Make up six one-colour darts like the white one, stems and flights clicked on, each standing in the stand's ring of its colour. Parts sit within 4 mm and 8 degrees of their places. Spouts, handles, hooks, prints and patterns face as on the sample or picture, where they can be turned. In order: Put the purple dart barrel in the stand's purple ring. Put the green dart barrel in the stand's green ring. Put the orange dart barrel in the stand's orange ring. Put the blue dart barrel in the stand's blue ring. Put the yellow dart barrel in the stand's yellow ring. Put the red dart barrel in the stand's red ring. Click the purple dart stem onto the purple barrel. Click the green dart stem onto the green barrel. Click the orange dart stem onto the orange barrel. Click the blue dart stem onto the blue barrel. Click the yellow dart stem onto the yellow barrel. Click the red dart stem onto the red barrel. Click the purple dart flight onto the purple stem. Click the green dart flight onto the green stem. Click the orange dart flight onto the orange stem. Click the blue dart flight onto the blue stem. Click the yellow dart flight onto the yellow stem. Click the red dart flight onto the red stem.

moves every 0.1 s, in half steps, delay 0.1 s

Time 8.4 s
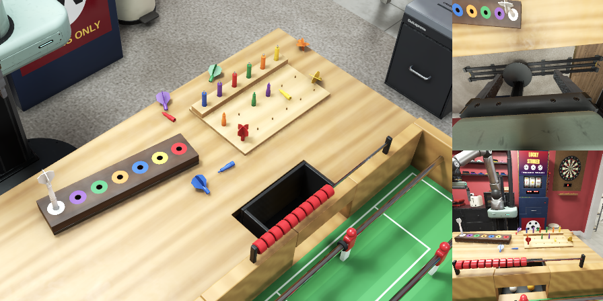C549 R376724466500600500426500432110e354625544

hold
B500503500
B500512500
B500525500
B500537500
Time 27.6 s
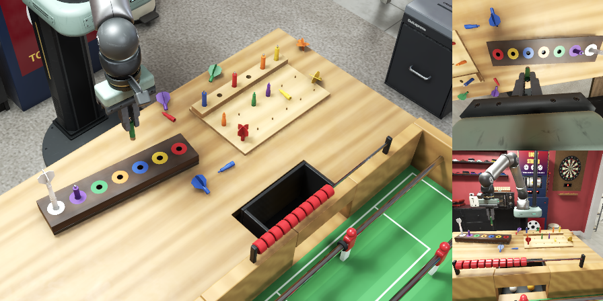C549 R446749476500600500419500442010e423650553

R434540430
R452542449500504500500
R473540470
R488534486
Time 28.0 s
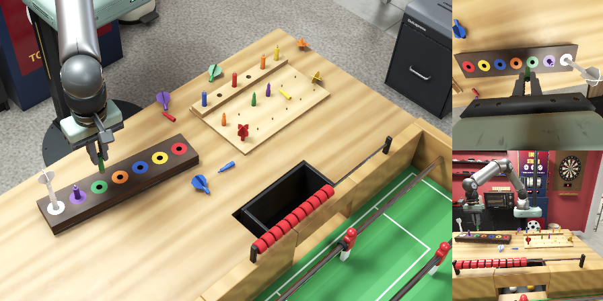C549 R431757461500600500417500444010e418661541

R496518496
hold
hold
hold
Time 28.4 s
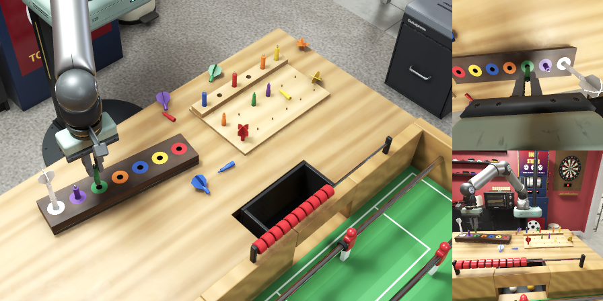C549 R430762459500600500417500444010e417664539

R501502501
R503506500
R501510499
R501512499
R500512500
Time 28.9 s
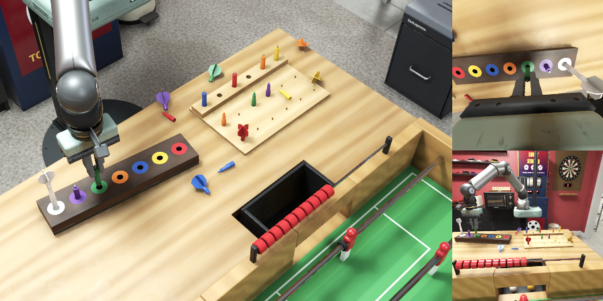C549 R430763459500600500417500444010e417665539

R500510500
R500510500
R500512500
R500512500
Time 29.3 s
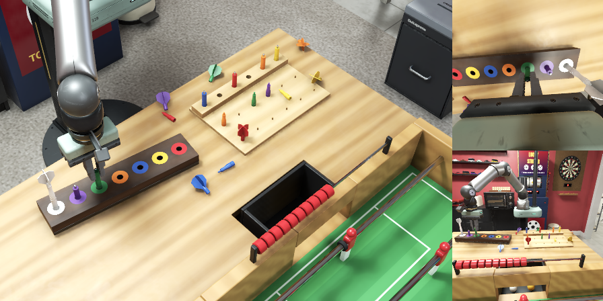C549 R430765459500600500417500444010e417666538

R500516500
R500516500
R500510500
R500510500
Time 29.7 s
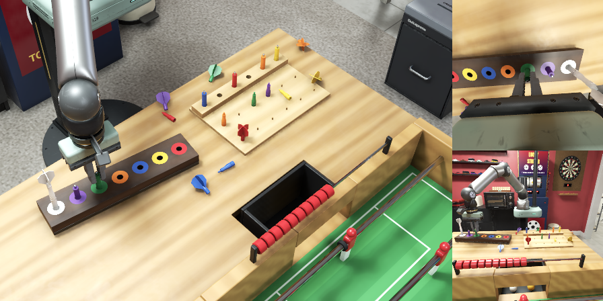C549 R430768459500600500417500444010e417667538

R500512500
R500510500
R500510500500500500514
hold
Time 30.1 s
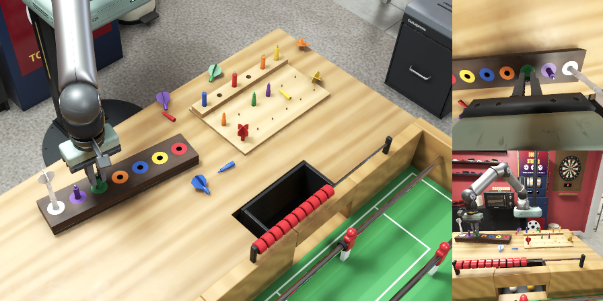C549 R430770459500600500417500444010e418668537

hold
hold
hold
hold
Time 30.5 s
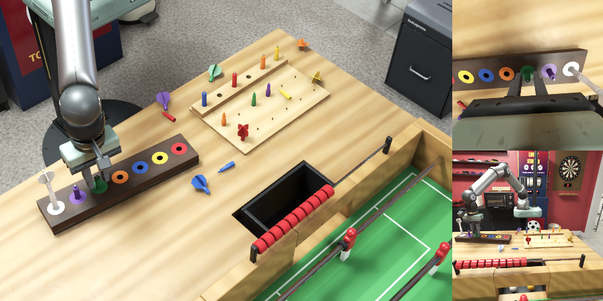C549 R430771459500600500417500444024e418669537

hold
hold
hold
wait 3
R500484500
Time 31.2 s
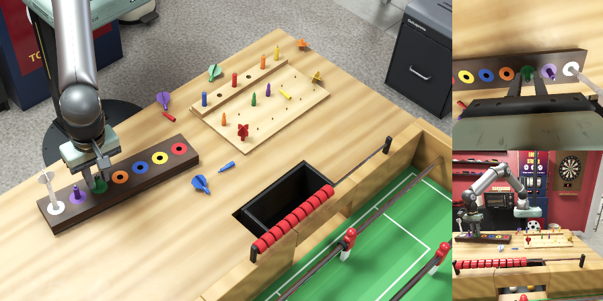C549 R430771459500600500417500444024e418669537

R501466501
R503454503
R510454509500500500504
R533460535500498500500
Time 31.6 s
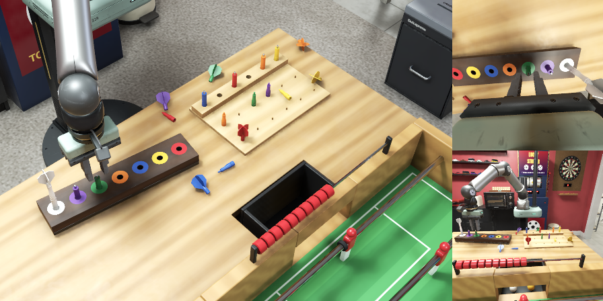C549 R431764459500600500417500445025e417665539

R559470563
R578476581500496500500
R584482586500496500500
R588486590500496500500
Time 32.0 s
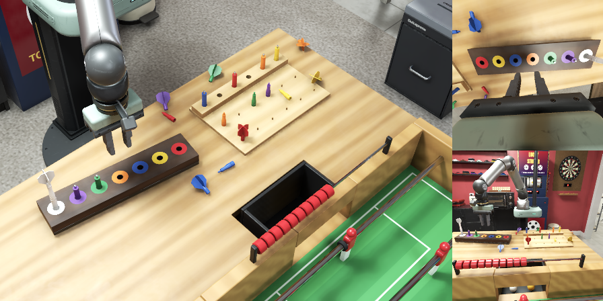C549 R444757473500600500418500443028e422655548

R588490593500496500500
R587492592500496500500
R587494592503496500500
R587496592503496500500
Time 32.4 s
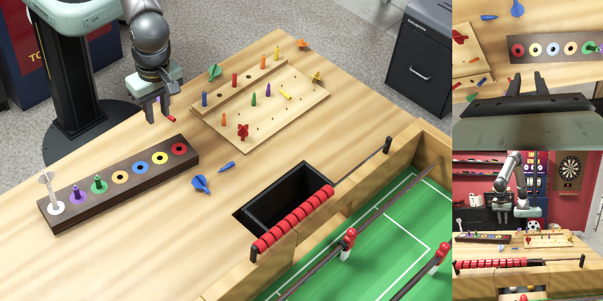C549 R463755494500600499420500440028e429646560

R588496590500496500500
R587498592500496500500
R587498592500496500500
R587500592500496500500
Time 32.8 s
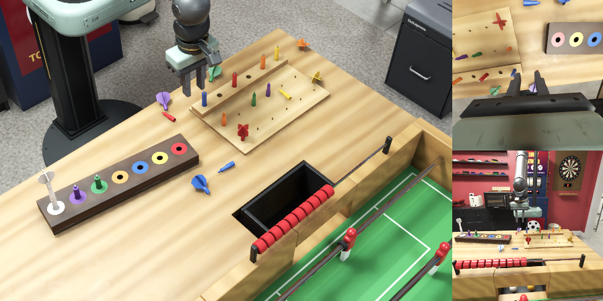C549 R482754514500600499422500438028e436642571

R588502590501496499500
R588504590501496499500
R587506592500494500500
R587510592
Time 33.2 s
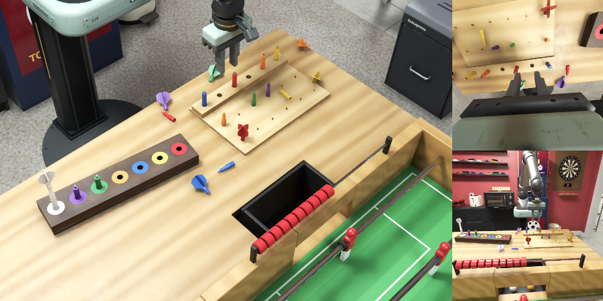C549 R501755535500600500424500435028e444642580

R585512588500496500500
R573516577501496501500
R560518565501496499500
R539524540
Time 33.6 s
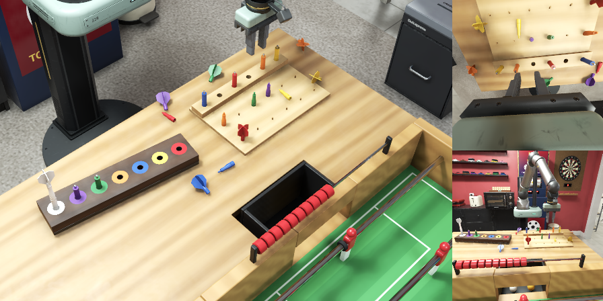C549 R518758553500600500426500433028e453645587

R521524519500498500500
R507516507
hold
hold
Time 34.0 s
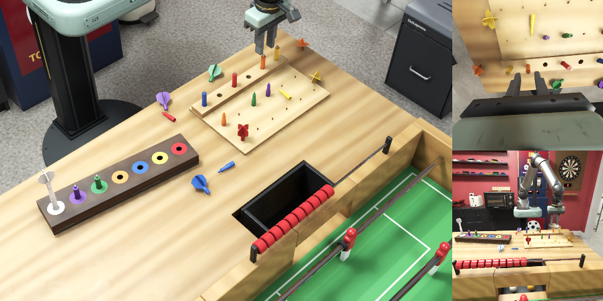C549 R523762557500600500427500432028e458648588

R499500499
hold
hold
R499500499
hold
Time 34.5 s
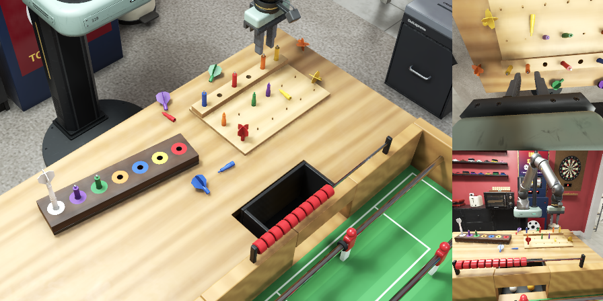C549 R522762557500600500427500432028e458648588

hold
hold
R500514500
R500530500
R500536500
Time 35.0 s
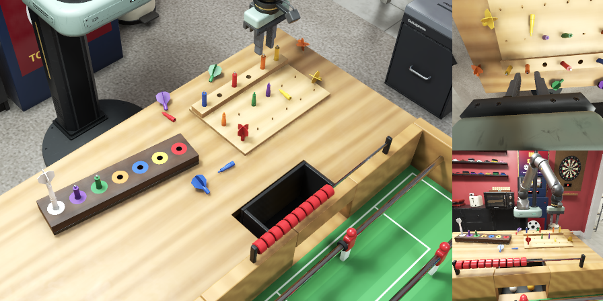C549 R522763557500600500427500432028e458648588

R500534500
R500526500
R500520500
R500510500
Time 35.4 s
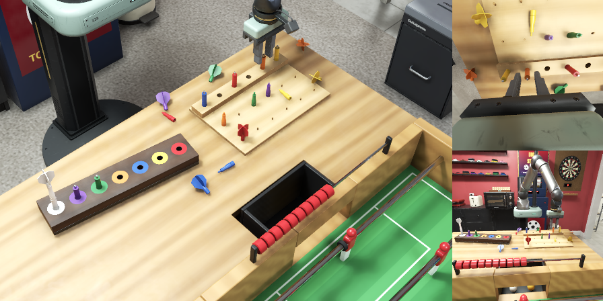C549 R522770557500600500427500432028e461652587

R500506500
hold
R500500500500500500472
hold
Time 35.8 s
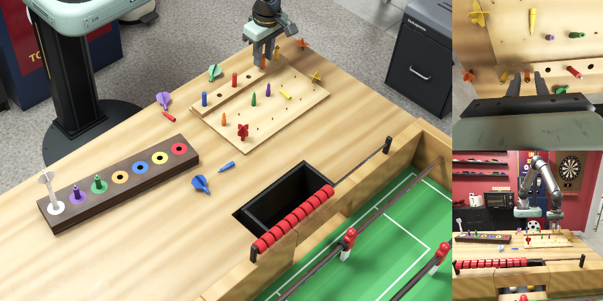C549 R522772557500600500427500432028e462653586

hold
hold
hold
hold
R500484500
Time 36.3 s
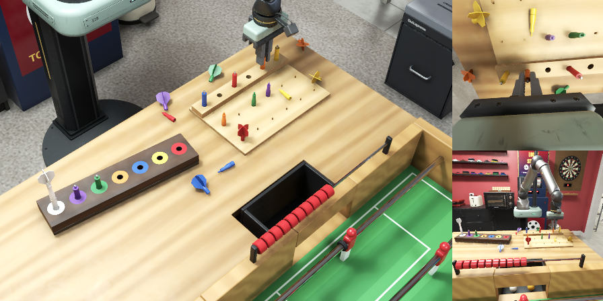C549 R522772557500600500427500432010e462653586

R500466500
R500454500
R497450497
R480446477500502500500
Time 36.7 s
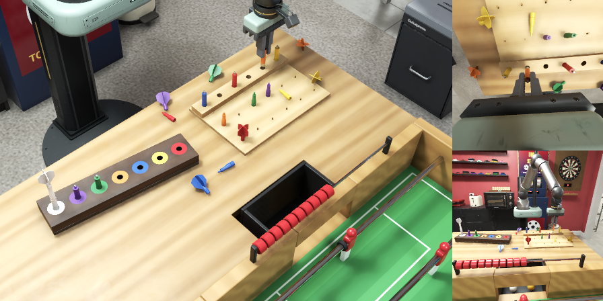C549 R522764557500600500427500432010e459650588

R459446455
R440452435500504500500
R428458422500504500500
R420466412501504501500
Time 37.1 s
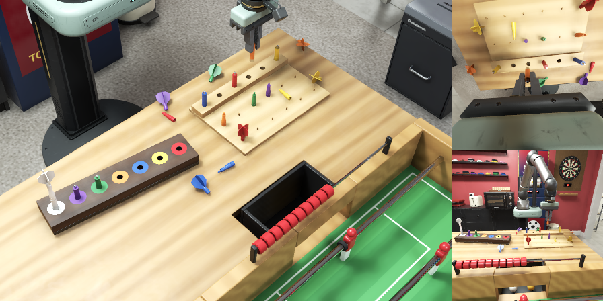C549 R512753546500600500425500434010e451643586

R419474411500504500500
R417482409500504500500
R417486409500504500500
R419490408500504500500
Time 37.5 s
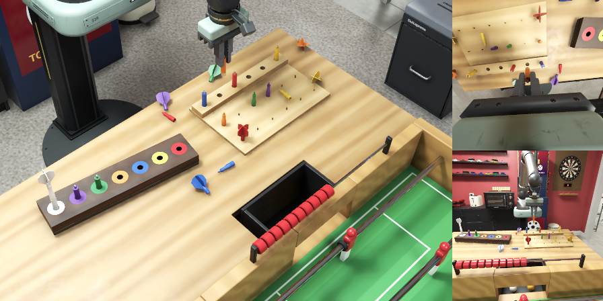C549 R494748526500600500423500436010e441640580

R417492409499504501500
R416496408499504501500
R417500409500506500500
R419504408500506500500
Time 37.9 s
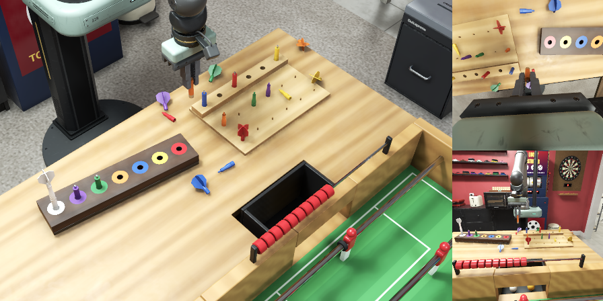C549 R476746506500600500421500438010e434641572

R416508408500504500500
R417514409500504500500
R419518411500504500500
R420526412499504501500
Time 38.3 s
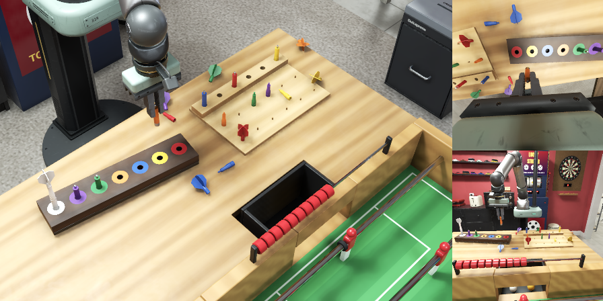C549 R458748485500600501419500441010e428646560

R423534415497506500500
R435540428
R451544447500502500500
R473542470500502500500
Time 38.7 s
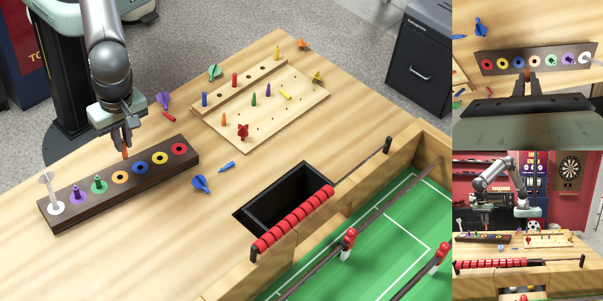C549 R443756468500600500417500444010e423656548

R488534486
R497518497
hold
hold
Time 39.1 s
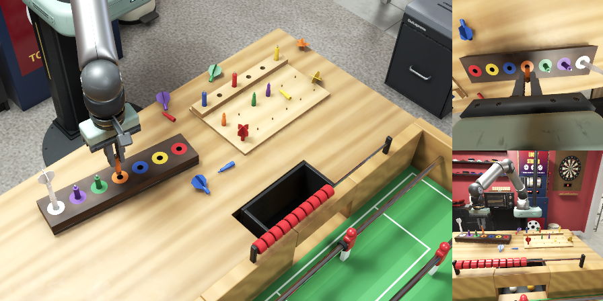C549 R440762465500600500417500444010e422661543

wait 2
R500502500
R501506499
R501510499
R500510500
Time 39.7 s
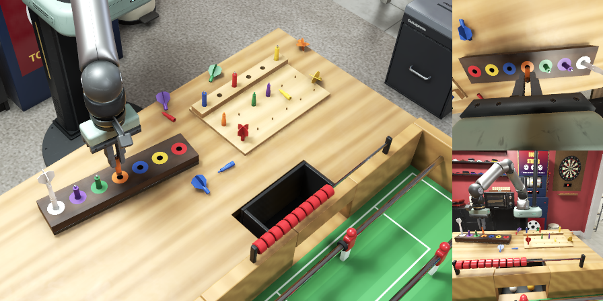C549 R440763465500600500417500444010e422661543

R500510500
R500512500
R500512500
R501512501
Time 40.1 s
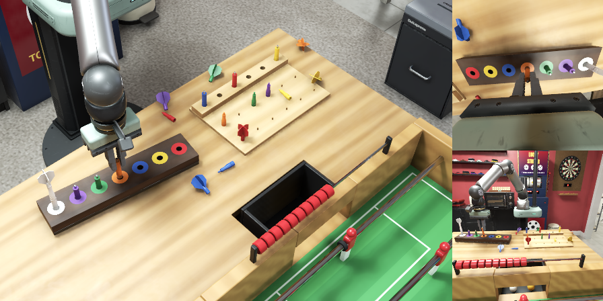C549 R440765465500600500417500444010e422662542

R500512500
R500514500
R500500500
hold
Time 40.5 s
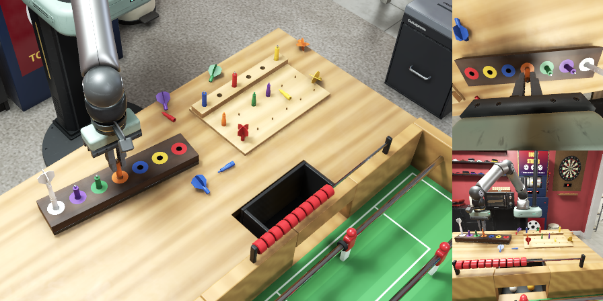C549 R440766465500600500417500444010e423663542

hold
hold
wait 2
R500494500
R500488500
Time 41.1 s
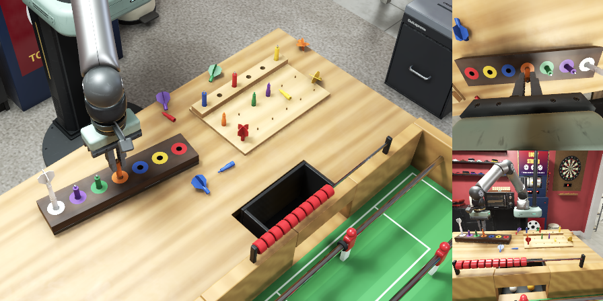C549 R440766465500600500417500444010e423663542

R500490500
R500496500
hold
hold
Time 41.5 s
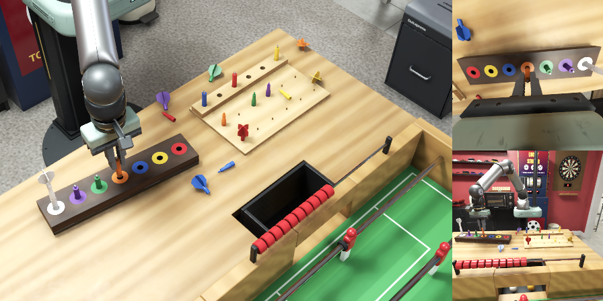C549 R440764465500600500417500444010e422662542

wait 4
R501504501
R501508501
R501510499
R501510499
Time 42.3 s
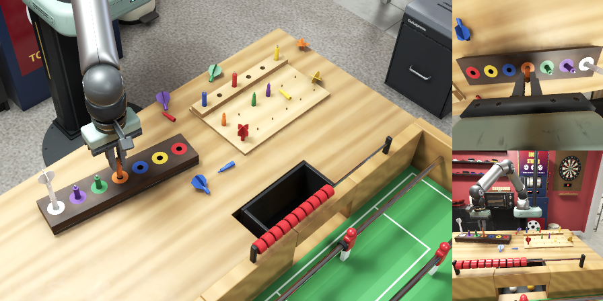C549 R441765466500600500417500444010e423662542

R500512500
R500514500
R500518500
R500512500
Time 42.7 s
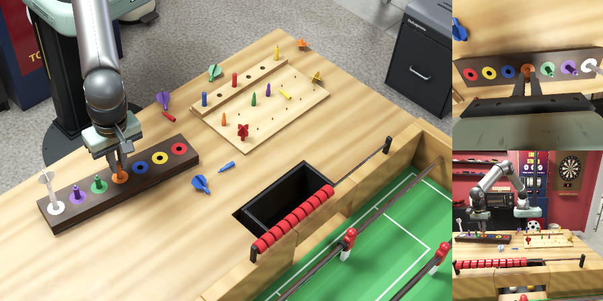C549 R441768465500600500417500444010e423663541

R500510500
R500512500
R500510500
R500508500500500500514
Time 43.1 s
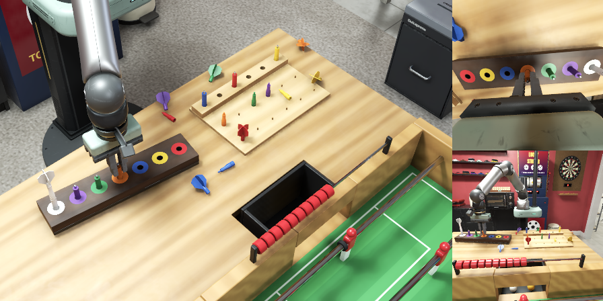C549 R440770466500600500417500444010e423665541

hold
R500502500
hold
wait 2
R500484500
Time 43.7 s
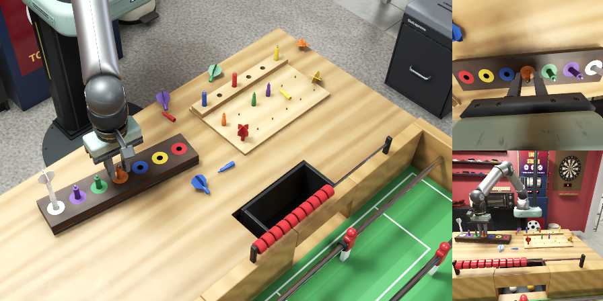C549 R441771465500600500417500444024e423665540

R500466500
R501454501
R506452505500500500504
R524456530500498500500
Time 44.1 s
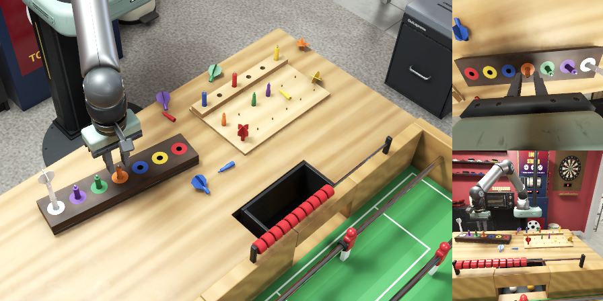C549 R441765466500600500417500444024e423662542

R546462560500496500500
R564470582500494500500
R573478590500492500500
R576486595501492501500
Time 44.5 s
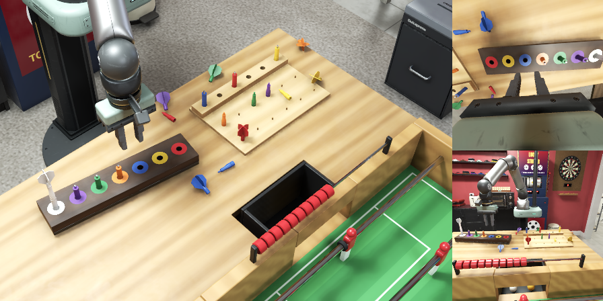C549 R450757477500600500418500442028e425653552

R577492597501494501500
R576498595500494500500
R576502595500492500500
R576506595500492500500
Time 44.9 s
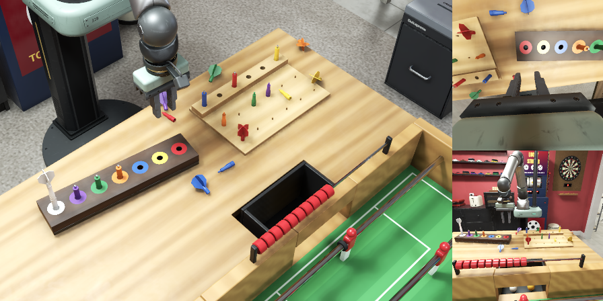C549 R466755498500600500422500438028e431645564

R573510592500494500500
R562516580500494500500
R549522563503494500500
R529528537503496500500
